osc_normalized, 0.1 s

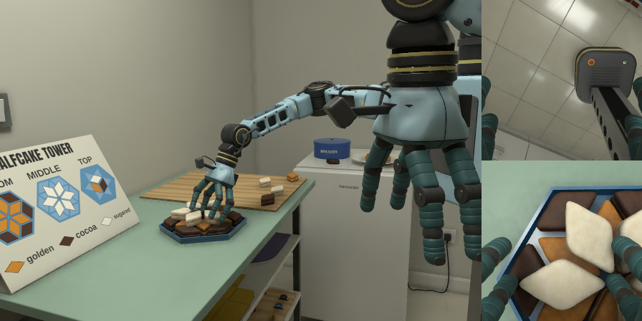R 556 -324 65, 42 25 -88, 50 -86 0, 81, tips 19 -49 131, 19 49 132, -19 49 132, -19 -49 132. L 360 337 270, 0 0 -100, 0 -100 0, 112, tips 19 66 131, 19 -66 131, -19 -66 131, -19 66 131. Base. Camera 569 688 419, -10 -97 -21, -99 11 -4

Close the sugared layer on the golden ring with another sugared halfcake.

[0.000, 0.000, 0.026, 0.000, 0.000, 0.000, -0.46, 0.000, 0.000, 0.000, 0.000, 0.000, 0.000, 0.000, 0.000, 0.000, 0.000, 0.000, 0.000, 0.000, 0.000, 0.000, 0.000, 0.000, 0.000, -1.00, 0.000, 0.000, 0.000, 0.000, 0.000, 0.000, 0.000, 0.000, 0.000, 0.000, 0.000, 0.000, 0.000, 0.000, 0.000]
